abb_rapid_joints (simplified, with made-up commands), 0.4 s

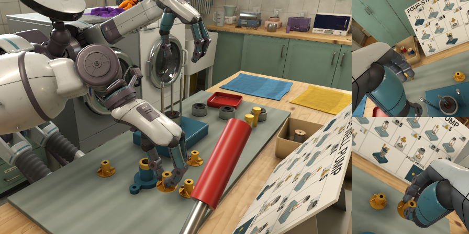R joints 135 71 -84 106 -114 74 -129, 793 -434 1001, 9 1 -100, 97 -23 9, 8, tips 21 46 152, 34 73 154, 9 75 154. L joints 154 18 -83 96 81 -96 79, 713 -117 1179, 0 1 -100, -100 -3 0, 62, tips 21 -17 153, 33 -99 155, 9 -99 155. Torso joints 271. Camera 988 -890 1374, -32 84 -44, 93 36 1
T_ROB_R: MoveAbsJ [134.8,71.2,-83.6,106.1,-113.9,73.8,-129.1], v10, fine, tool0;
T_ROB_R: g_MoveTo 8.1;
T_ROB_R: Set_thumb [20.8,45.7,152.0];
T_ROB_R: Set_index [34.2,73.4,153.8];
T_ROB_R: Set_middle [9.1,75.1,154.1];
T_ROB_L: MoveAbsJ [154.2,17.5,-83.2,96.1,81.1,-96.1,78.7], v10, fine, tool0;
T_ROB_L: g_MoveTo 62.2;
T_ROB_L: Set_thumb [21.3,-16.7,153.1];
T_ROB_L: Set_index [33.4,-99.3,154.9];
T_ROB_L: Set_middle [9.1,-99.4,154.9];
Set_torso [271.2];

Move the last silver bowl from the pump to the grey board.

T_ROB_R: MoveAbsJ [130.9,72.3,-84.7,107.0,-117.1,69.6,-127.4], v150, fine, tool0;
T_ROB_R: g_MoveTo 0.0;
T_ROB_R: Set_thumb [20.1,65.5,144.4];
T_ROB_R: Set_index [32.0,63.6,149.9];
T_ROB_R: Set_middle [8.2,63.1,148.1];
T_ROB_L: MoveAbsJ [152.0,17.5,-81.3,97.0,81.6,-90.0,68.8], v80, fine, tool0;
T_ROB_L: g_MoveTo 62.0;
T_ROB_L: Set_thumb [21.1,-16.9,153.1];
T_ROB_L: Set_middle [9.0,-99.7,154.9];
